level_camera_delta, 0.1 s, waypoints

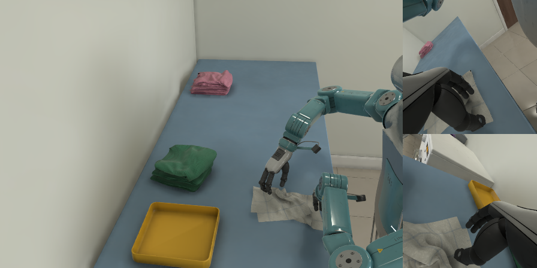R 216 884 1101, -1 100 -5, -82 -4 -57, 47, tips 15 16 124, 21 78 125, 4 78 125. L 353 919 999, 2 100 -2, 1 -2 -100, 47, tips 15 -16 124, 21 -78 125, 4 -78 125. Base. Camera 966, -2 52 86, 100 4 0

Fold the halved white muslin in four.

R480500480505471499501t500500500i500500500m500501500 L496500506504506502499t500501500i500500500m500500500 B500501500
